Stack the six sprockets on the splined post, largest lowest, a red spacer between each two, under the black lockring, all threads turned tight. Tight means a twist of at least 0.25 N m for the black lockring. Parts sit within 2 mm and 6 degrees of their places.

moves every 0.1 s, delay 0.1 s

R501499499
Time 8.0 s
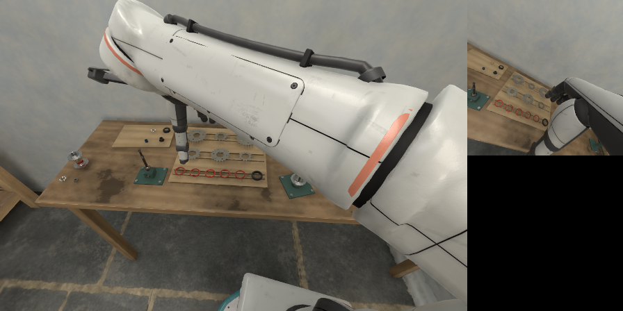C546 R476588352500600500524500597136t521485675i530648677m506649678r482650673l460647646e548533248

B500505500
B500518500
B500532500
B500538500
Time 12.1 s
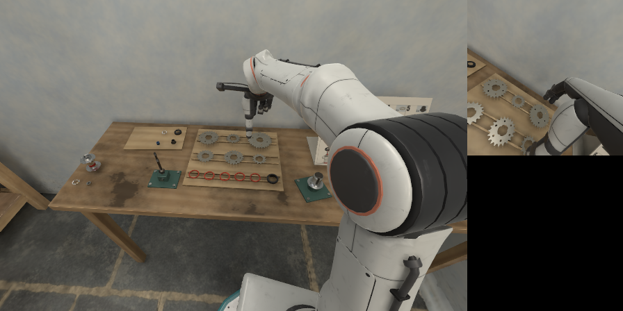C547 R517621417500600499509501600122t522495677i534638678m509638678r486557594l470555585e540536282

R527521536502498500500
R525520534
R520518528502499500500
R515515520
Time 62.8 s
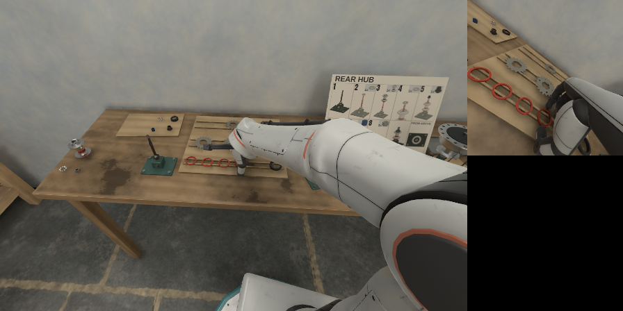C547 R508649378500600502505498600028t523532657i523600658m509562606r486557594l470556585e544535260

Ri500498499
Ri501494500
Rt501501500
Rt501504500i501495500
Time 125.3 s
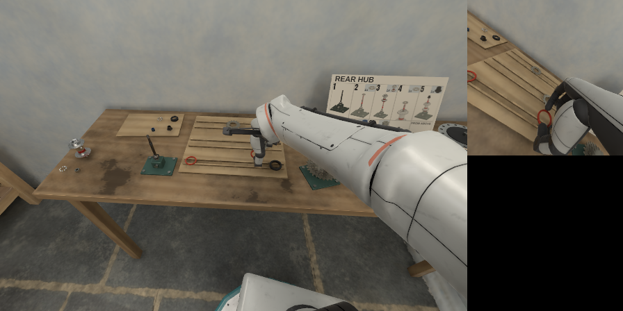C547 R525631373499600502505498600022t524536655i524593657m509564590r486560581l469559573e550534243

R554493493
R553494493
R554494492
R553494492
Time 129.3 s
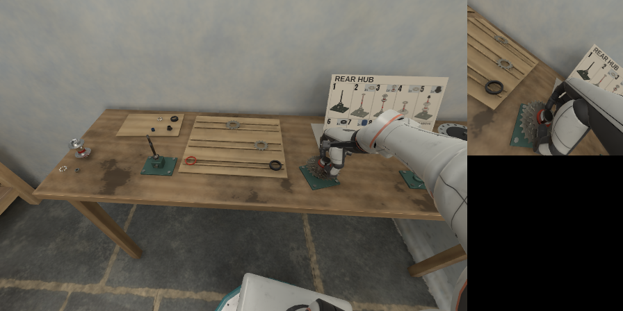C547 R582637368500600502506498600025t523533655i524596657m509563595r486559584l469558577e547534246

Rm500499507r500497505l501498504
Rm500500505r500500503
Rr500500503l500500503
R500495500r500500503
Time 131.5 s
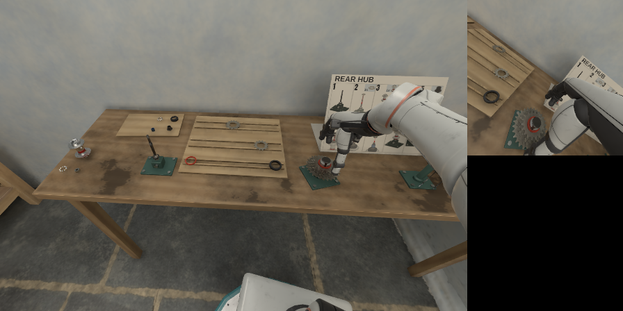C547 R582622368500600502506498600134t524487676i530646677m508639678r486557594l470555585e545535242

hold
Rm500503500
Rt500505502i500498501m500499500
R497496502t500511502i500493501m500493500
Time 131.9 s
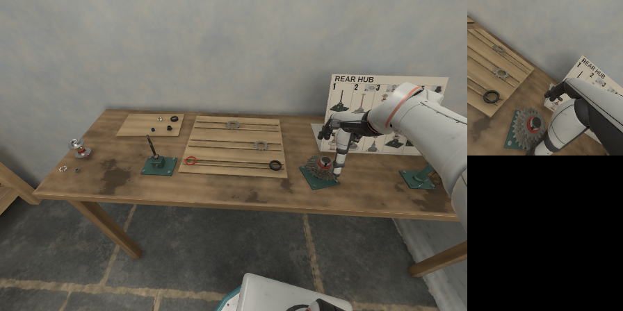C547 R582622368500600502506498600136t522485675i534648677m509649678r486557594l470555585e545535242

R492493507t499512501i500488501m500488500
R483494514t499511500i500489500m500488500
R475499521t500506500i500491499m500488500
R468503528i500491499m500488500
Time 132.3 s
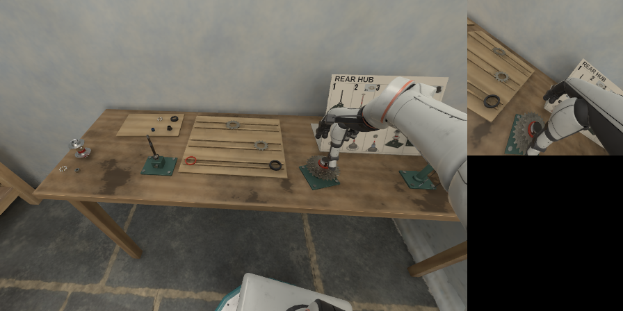C547 R578620371500600502506498600117t521498679i533635679m509637678r486557594l470555585e546534243

R463505532t500503498i500489500m500488500
R461505533t500509499i500488500m500488500
R460505534t500511500i500489500m500489500
R461506534t500512500i500495500m500495500
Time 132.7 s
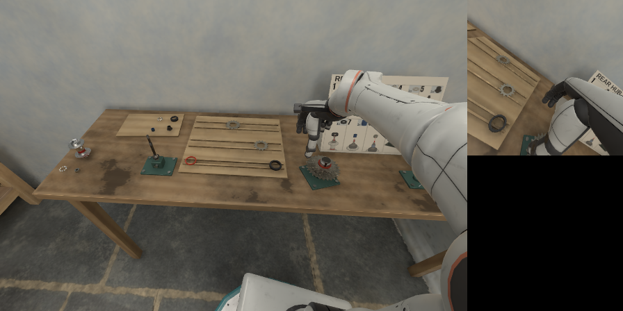C547 R562622384500600501506499600095t521505677i533621678m509622678r486557594l470555585e549534252

R460506534t500501500i500499500m500499500
R461506533t500507500i500496500m500496499r499500498l500500498
R460506534t500502500i500498500m500498500r499500500l500501500
R461506534t500505500l500500501
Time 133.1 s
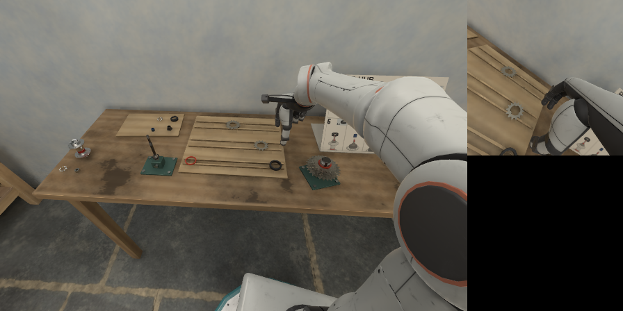C547 R545625399500600501506499600081t521513677i533615678m509616678r486557594l470555584e548536265

R461505533501500500500t500505500i500498500m500498500r500500501l500500501
R461505533t500501500i501500500m500499500
R462505533501500501500t500501500m500501500
R462506533m500501500
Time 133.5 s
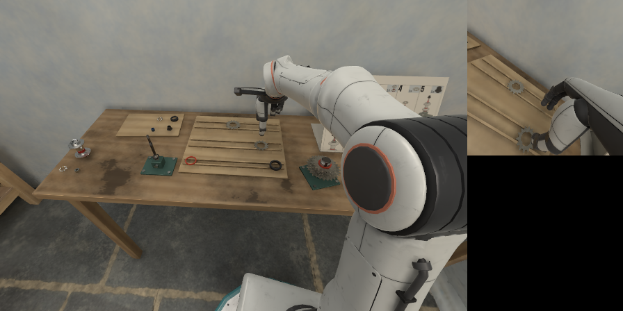C547 R527627414501600500506500600072t522519677i533613678m509613678r486557594l470555585e544540281

R462505534i500501500m500501500
R462506533
R465508531
R471513525
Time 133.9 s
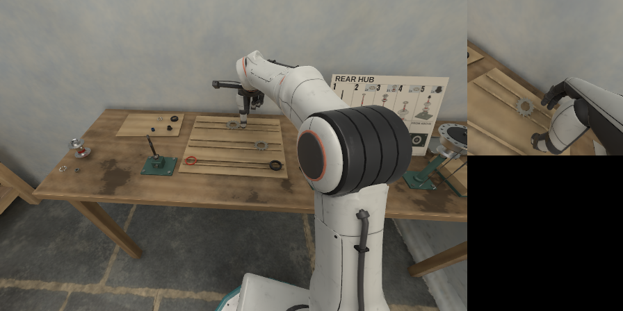C547 R510630429500600500506500600074t522519677i534614678m509614678r486557594l470555585e537549296

R480516517
R490515509
R497511503
R501507500
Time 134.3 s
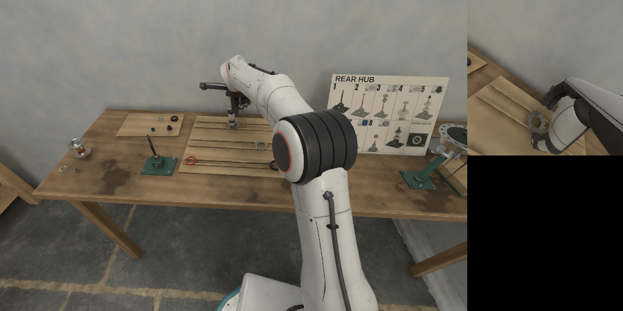C546 R494634438500600500506500600074t522519677i534614678m509614678r486557594l470555585e525554306

hold
hold
R501499499
hold
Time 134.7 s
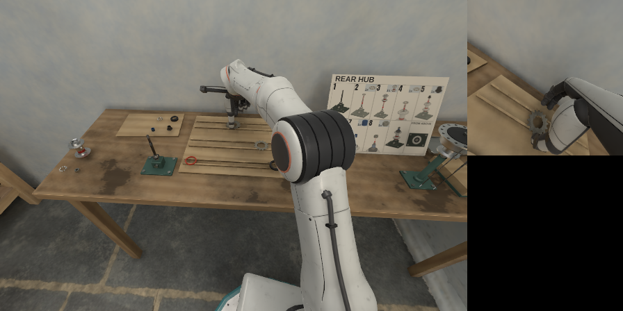C547 R500639438500600501506499600074t522519677i534614678m509614678r486557594l470555585e532557306

hold
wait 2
R501498498
hold
hold
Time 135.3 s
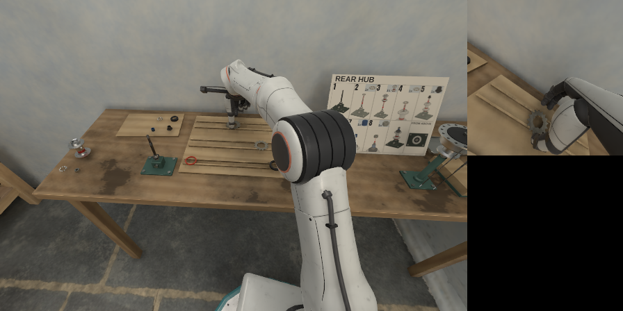C547 R500639438500600501506499600074t522519677i534614678m509614678r486557594l470555585e532557306

hold
R501504498t500505500i500495500m500496500
R502509498m500495500
R502511499t500505500i500495500m500495500
R501509499500500500500t500504500i500495500m500495500
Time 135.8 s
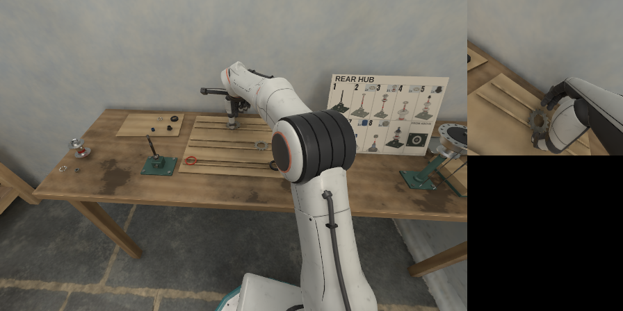C547 R500641437500600501506499600067t522522677i534610678m509611678r486557594l470555585e532557306

R501505499t500504500i500495500m500495500
Rt500504500i500495500m500495500
Rt500504500i499500500m500501500
Ri499498500m500499500
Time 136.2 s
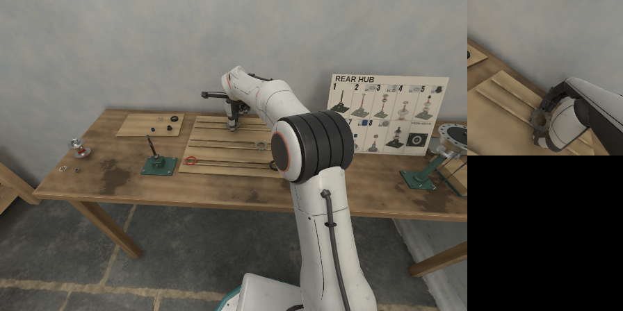C547 R501644437500600501506499600056t522527677i534604678m509605678r486557594l470555585e532557306

Rt500505499i500497499m500498499r500500497l501500498
Rt500505499i500495499m500495499r500500496l501501497
Rt500505499l501501497
R500499498t500505499r500501497l500501497
Rt500506499i500497500m500496499r500501497
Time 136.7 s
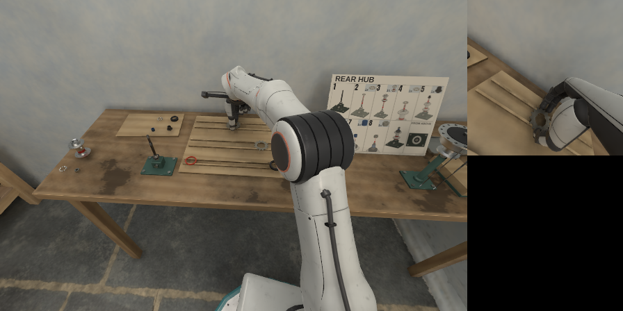C547 R501644437500600501506499600050t522531676i534601677m509603677r486557591l470556582e532557306

Rt500506499i500497500r500501497l500500498
R501499499t500506499i500497500m500495499l501500498
Rt500507499i499496499r500501498
R501498499t500508499m500494499r500501498l500501498
Rr500501498
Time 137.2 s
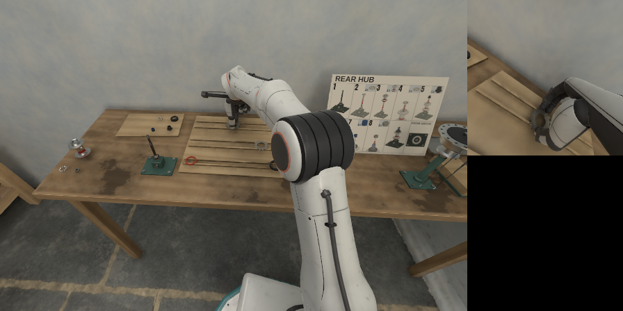C547 R501644437500600501506499600045t522534676i533598677m509602678r486559586l470557578e532557306

Rt501510499i500496500r500501498l500500498
Rt501511498m500493498
R500497499
Rt501513497i499495499r499500498l501501499
hold
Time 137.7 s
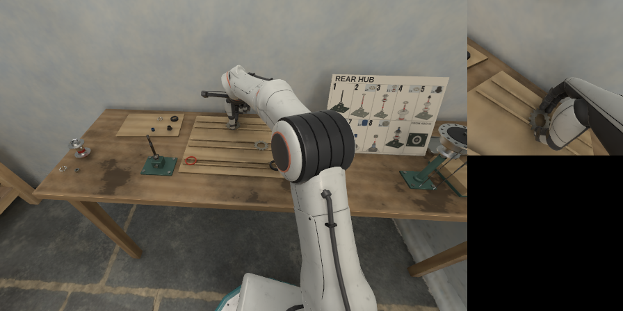C547 R501643437500600501506499600044t521534676i533598678m509602678r486560584l469557576e532557306

R501498499t501515497i499494499m499491498r500501498l500501498
hold
Rt502517496i499493498m500490497r500501498
hold
Rt502518496m500490496r499501498l500501499
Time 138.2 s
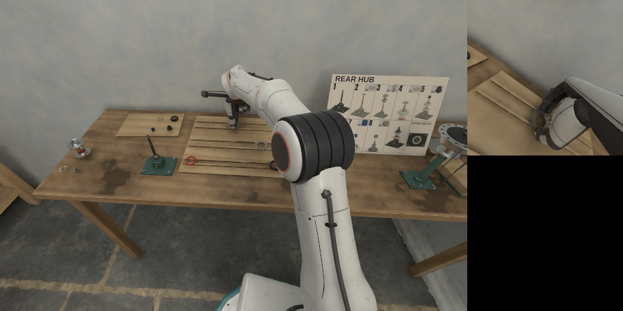C547 R501643437500600501506499600044t521534676i533598678m509602678r486560582l469559574e532557306

R501497499
R501490499
R502481498
R507473492
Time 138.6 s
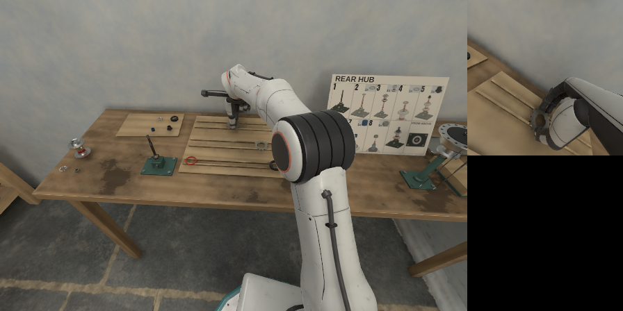C546 R494639438500600501506499600044t521534676i533597677m509601678r485561580l468560573e525554307

R515470486500501500500
R527474476500503500500
R536482468499505500500
R539488464499507500500
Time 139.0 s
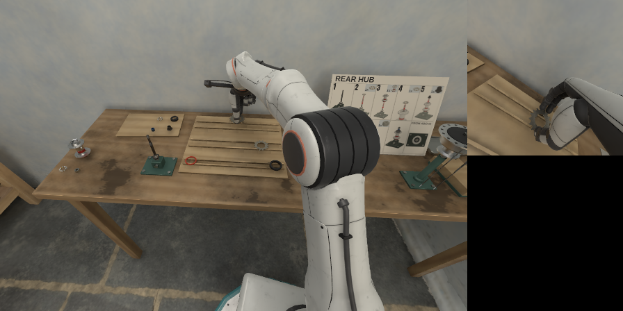C546 R501628432500600501508499600044t521534676i533597677m509601678r485561580l468560573e529548299

R540491463499508500500
R540493463499508500500
R540494464499508499500
R540494463499509499500
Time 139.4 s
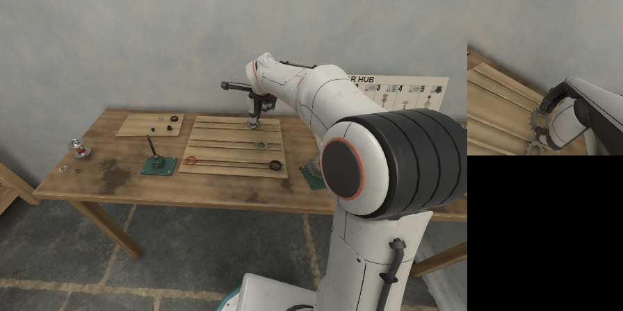C547 R524627416499600502519498598044t521534676i533597677m509601678r485561580l468560573e542541282

R540493463499509499500
R541492463499509499500
R541493463498509499500
R541493462498509500500
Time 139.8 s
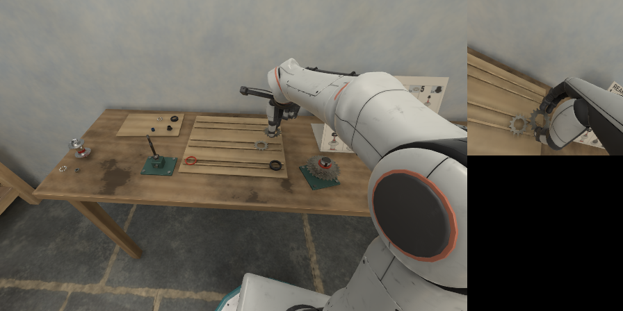C547 R542624401500600502532498595044t521534676i533597677m509601678r485561580l468560573e547536267

R540493464499509500500
R541493463499509499500
R540493464498508499500
R540494464498507499500
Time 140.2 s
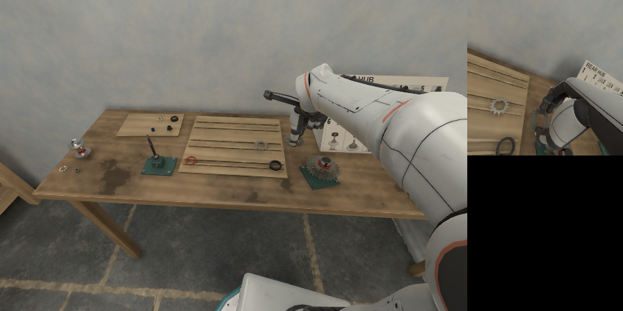C547 R559621385499600502544498590044t521534676i533597677m509601678r485561580l468560573e548534251

R539495465499506499500
R533499470499504499500
R526503477
R516507486499501499500
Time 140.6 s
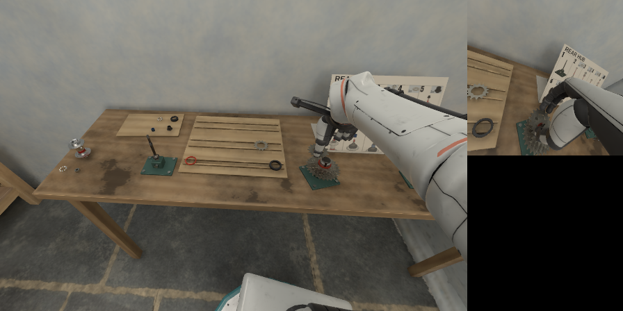C547 R576620371499600502552499586044t521534676i533597677m509601678r485561580l468560573e547535239

R507508494
R502506498
R501503499
hold
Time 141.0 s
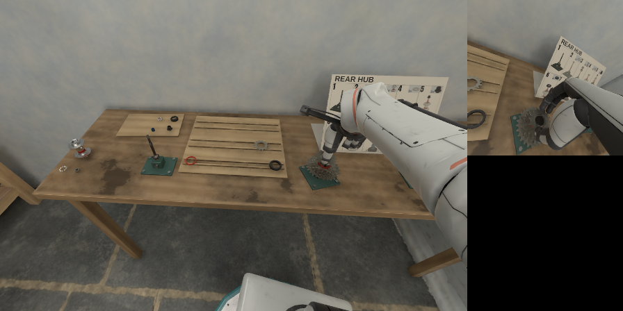C547 R580623367500600501552499585044t521534676i533597677m509601678r485561580l468560573e546535237

R500500500
hold
hold
hold
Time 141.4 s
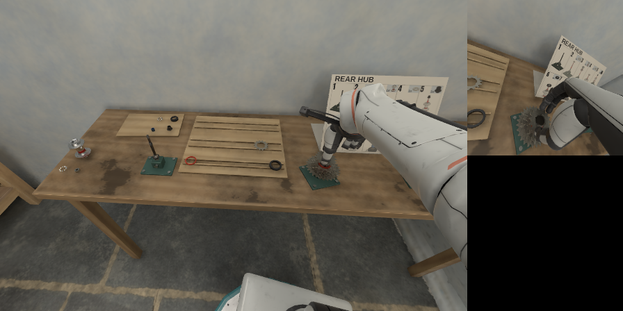C547 R580623367500600501552499585044t521534676i533597677m509601678r485561580l468560573e546535237

hold
R500500500
hold
R500500500
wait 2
R501500500
R503502500
R504503501
R504503501
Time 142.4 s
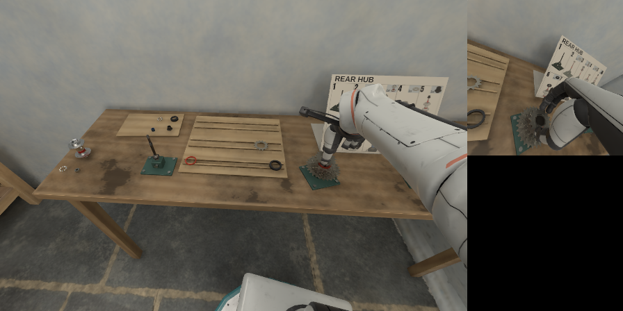C547 R580624367500600501552499585044t521534676i533597677m509601678r485561580l468560573e546535238

R504503501500501500500
R503504500
R502504500
R501504499
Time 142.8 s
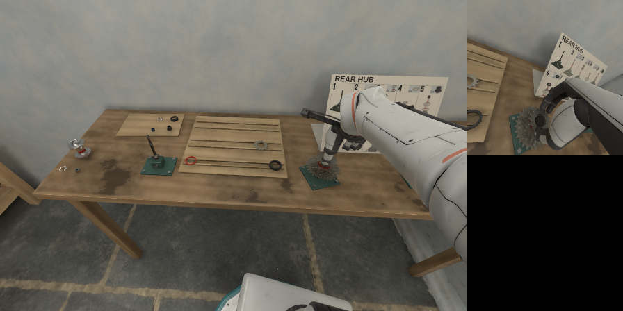C547 R582626368500600501553499585044t521534676i533597677m509601678r485561580l468560573e546535240

R500504499
R500505500
R500505500
R501505499
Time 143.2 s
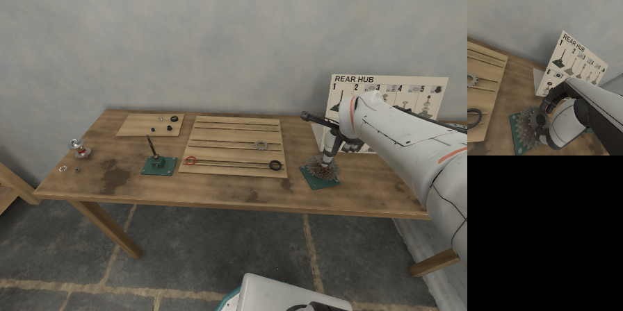C547 R582628368500600501553499585044t521534676i533597677m509601678r485561580l468560573e546535240

R501505499
R500505500
R500504500
hold
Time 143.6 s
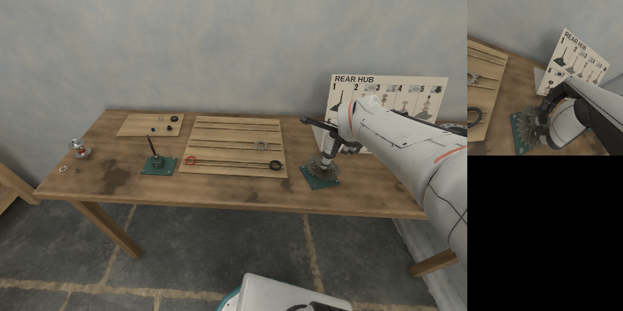C547 R582630368500600501553499585044t521534676i533597677m509601678r485561580l468560573e546535241

hold
Rt502516496i500495499m500492497l501499500
Rt502506499i500502500m500498499r501497504l501499502
Rt501494500i500509501m500505500r501497510l501498506
Rt501490500i500512501m500508500r500497512l501497509
Rt501488501i501511501l500499505
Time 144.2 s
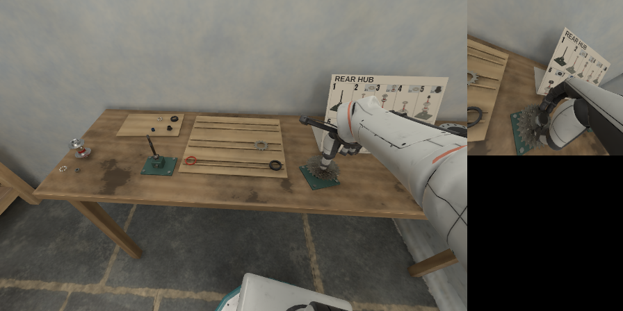C546 R582631368500600501553499585044t521534676i533598677m509602678r486559583l469558574e546535241

Rt500491501i500504500r500500503l500500502
Rt500495500r500500502l501500502
Rt500501500l501500502
R500497499l500500502
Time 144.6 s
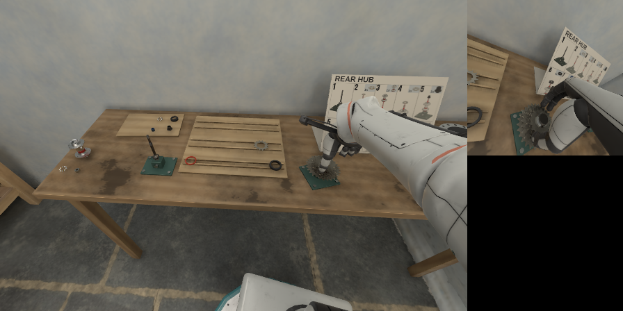C547 R582631368500600501553499585067t521521677i533609678m509609678r486557593l469557582e546535241

R500492499l500499502
R500486500
R501483500
R501484499
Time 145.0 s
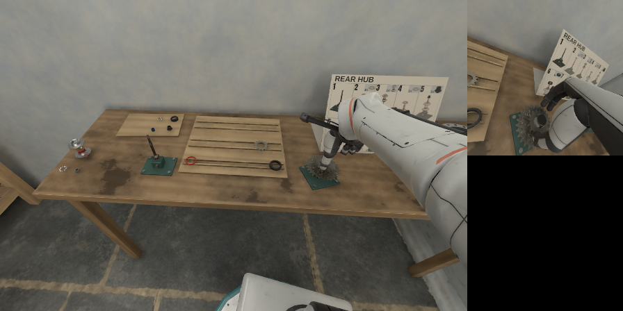C547 R582628368500600501553499585064t521524677i533609678m509609678r486557594l469555584e546535240

R500487499
R500492500
R500497500
hold
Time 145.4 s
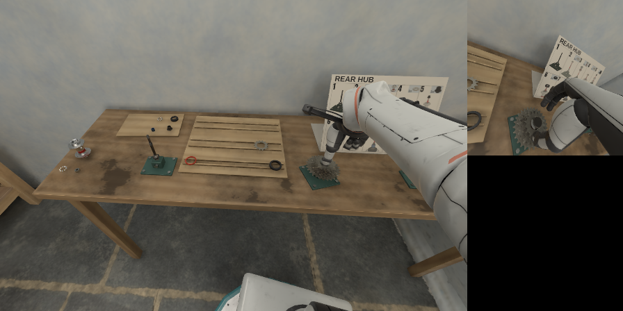C547 R582622368500600501553499585064t521524677i533609678m509609678r486557594l469555585e546535239

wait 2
Rt500499500i500502500m500499500
Rt500491501i498511502m499487495
Rt500477502i494525502m498464471
Rt500469500i491528500m499456443
Rt500474498i492522497m500473446
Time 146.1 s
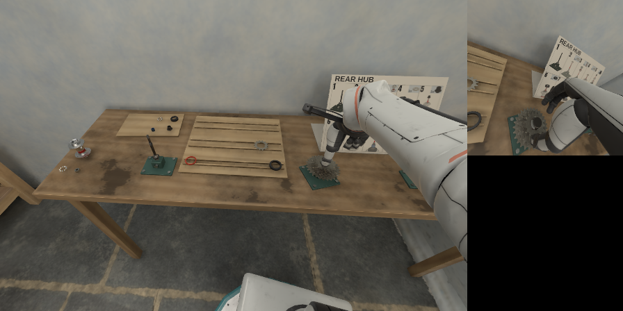C547 R582622368500600501553499585069t521518678i532618680m509600674r486557594l469555585e546535239

Rt500484496i494513496m502490466
Rt500492498m501499485
Rm501499492
Rm500500495
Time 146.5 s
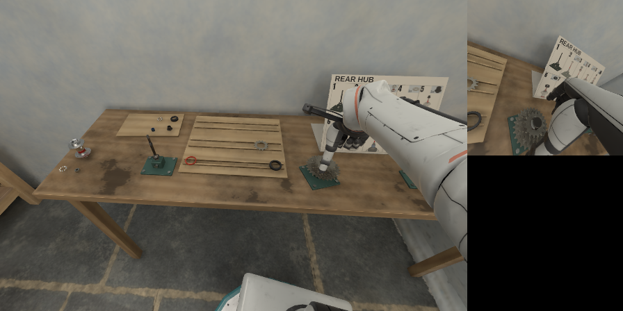C547 R582622368500600501553499585096t521485675i522644678m509562610r486557594l469555585e546535239

hold
hold
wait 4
R495496500500499500500t500510502i500495501
R487493501t500516502i500490501
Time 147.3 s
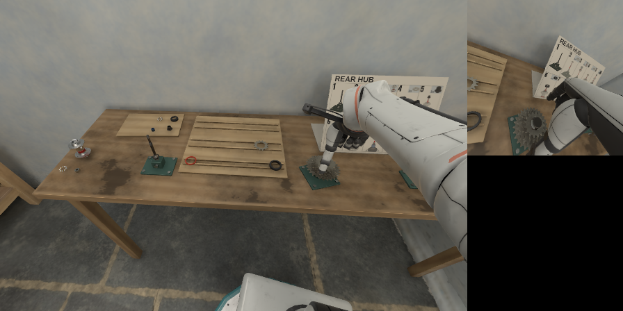C547 R582622368500600501553499585098t521484675i521644678m509562605r486557594l469555585e546535239

R475494503500498500500t500515501i500492500
R464500504500497500500t500510499i500494498
R454504505500495500500t500509500i500493499
R449506506500494501500t500512500i500490500
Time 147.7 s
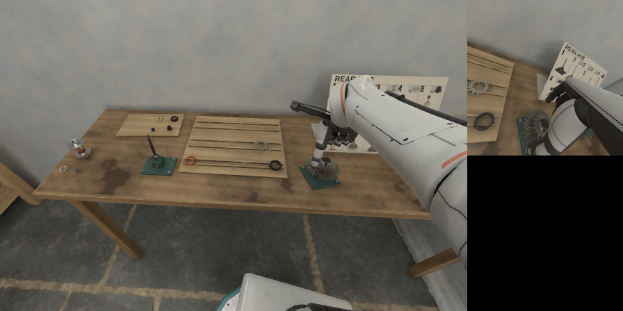C547 R574620369501600501551499586075t521501677i522633679m509562605r486557594l469555585e547535237

R447507506500494501500t500512500i500488500
R447508505500493501500t500510500i500489500
R446508505500493501500t500508498i500489496
R448507506500493501500t500509493i500488488
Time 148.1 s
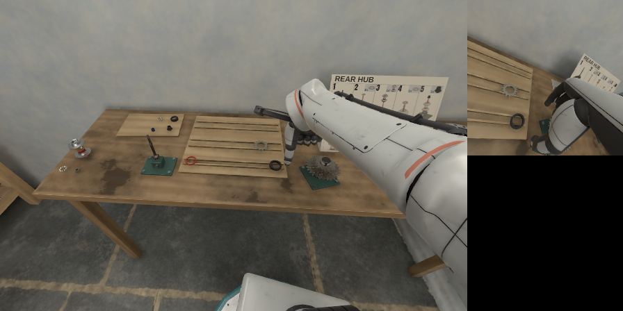C547 R549624371501600501542499591053t521516677i522618678m509562605r486557594l469555585e549535239

R447507506500492501500t501510486i500493491
R447507506500492502500t500507486i500496491
R448507505500492502500t500502492i500498494
R448507506501492502500t501507492i501494495
